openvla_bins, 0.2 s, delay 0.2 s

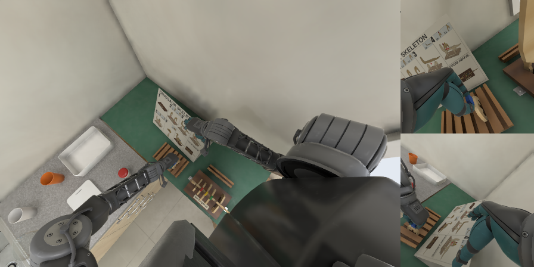R -24 4 672, 0 31 95, -77 -61 20, 96, tips 15 -12 123, 21 106 124, 4 106 125, -13 107 122. L -156 178 868, 0 31 95, -64 73 -24, 9, tips 15 -28 125, 15 -61 126, 7 -44 69, -10 -41 60. Base. Camera 976, 0 -31 -95

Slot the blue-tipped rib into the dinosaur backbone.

128 128 128 128 128 128 255 128 128 128 128 128 128 128 128 128 128 128 128 135 119 102 128 128 128 0 128 128 128 128 128 128 128 128 128 128 127 128 128 128 128
